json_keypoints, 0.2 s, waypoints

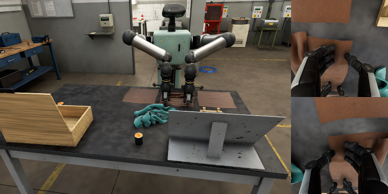R 489 -52 18, 0 1 -100, -99 12 0, 23, tips 0 -21 145, 23 19 146, 0 19 146, -23 19 147. L 517 103 18, 0 0 -100, 99 -12 0, 23, tips 0 21 145, 23 -19 146, 0 -19 147, -23 -20 146. Base. Camera 1679 -106 666, -88 -7 -46, -6 100 -3
{"right": {"points": [489.1, -53.6, 138.3, 510.0, -54.8, 18.2, 467.8, -49.5, 18.4], "thumb": [0.0, -20.7, 144.8], "index": [23.0, 19.3, 146.4], "middle": [0.0, 19.5, 146.4], "ring": [-23.0, 19.3, 146.7]}, "left": {"points": [517.4, 102.3, 138.4, 538.6, 100.2, 18.3, 495.8, 105.3, 18.4], "thumb": [0.0, 21.4, 144.9], "index": [23.0, -19.4, 146.5], "middle": [0.0, -19.4, 146.8], "ring": [-23.0, -19.6, 146.5]}, "base": [0.0, 0.0, 0.000]}

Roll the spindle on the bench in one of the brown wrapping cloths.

{"right": {"points": [486.6, -54.0, 135.5, 502.7, -54.5, 15.4, 468.8, -50.3, 15.7], "thumb": [0.0, -15.8, 144.8], "index": [23.0, 14.3, 146.4], "middle": [0.0, 14.6, 146.4], "ring": [-23.0, 14.4, 146.7]}, "left": {"points": [513.8, 102.9, 135.6, 529.8, 101.6, 15.4, 495.7, 105.6, 15.7], "thumb": [0.0, 16.4, 144.9], "index": [23.0, -14.5, 146.5], "middle": [0.0, -14.4, 146.8], "ring": [-23.0, -14.7, 146.5]}}
